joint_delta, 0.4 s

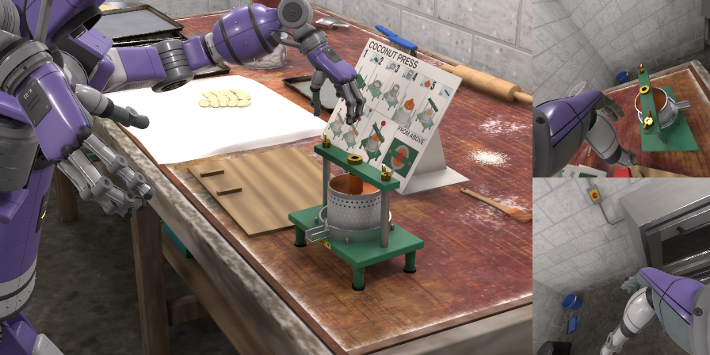R joints 90 131 -28 122 105 -76 114, 302 -458 1324, 72 32 -61, 12 -93 -34, 96, tips 15 -12 123, 21 106 124, 4 106 125, -13 107 122. L joints 77 61 -29 78 85 -81 -30, 549 403 1063, 0 0 -100, -82 57 0, 68, tips 15 -6 124, 24 -88 126, 6 -88 125, -10 -40 66. Torso joints 462. Base. Camera 470 -1335 1678, -3 92 -40, 100 3 -3

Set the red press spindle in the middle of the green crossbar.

L493482498372444567491495t500495500i500500500m500502500r500500500 B500500500
